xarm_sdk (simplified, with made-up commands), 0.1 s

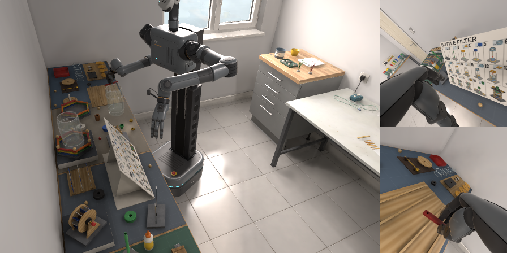R 210 -505 90, 0 -1 -100, -19 -98 1, 4, tips 16 36 123, 24 57 125, 6 57 124, -13 41 58. L 544 340 272, 0 1 -100, -87 -50 0, 96, tips 17 13 122, 29 -106 123, 6 -107 125, -18 -107 121. Base. Camera 1332 1135 1143, -64 -47 -61, -63 78 6
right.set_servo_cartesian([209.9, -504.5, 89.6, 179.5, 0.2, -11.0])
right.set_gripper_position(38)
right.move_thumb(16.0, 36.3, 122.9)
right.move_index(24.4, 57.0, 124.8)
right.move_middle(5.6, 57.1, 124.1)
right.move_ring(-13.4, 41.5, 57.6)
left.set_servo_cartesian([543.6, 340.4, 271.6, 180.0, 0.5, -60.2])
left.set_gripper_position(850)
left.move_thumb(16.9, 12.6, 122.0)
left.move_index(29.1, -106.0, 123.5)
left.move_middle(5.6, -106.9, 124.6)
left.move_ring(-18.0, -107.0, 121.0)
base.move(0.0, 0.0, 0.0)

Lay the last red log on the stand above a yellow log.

right.set_servo_cartesian([214.4, -503.8, 92.6, 179.5, 0.2, -1.5])
right.set_gripper_position(0)
right.move_thumb(21.8, 71.9, 103.6)
right.move_index(22.4, 38.3, 116.1)
right.move_middle(5.6, 40.9, 115.0)
right.move_ring(-13.3, 41.5, 57.4)
left.set_servo_cartesian([543.5, 340.6, 271.5, 180.0, 0.5, -60.2])
